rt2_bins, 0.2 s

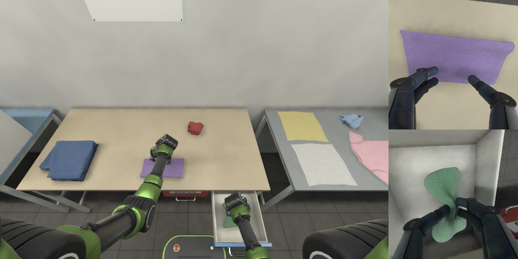R 299 -220 752, 1 16 -99, 0 99 16, 7, tips 0 -12 142, 12 13 145, -12 12 145. L 565 201 864, 6 0 -100, 0 100 0, 55, tips 0 37 146, 12 -36 146, -12 -36 146. Base. Head 0 52. Camera 108 0 1762, 62 0 -78, 0 -100 0

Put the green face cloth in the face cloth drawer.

0 128 118 121 135 129 128 255 128 128 128 128 127 128 128 128 128 128 128 128 128 128 128 143 128 128 128 128 128 128 128 128 128 128 128 128 128 128
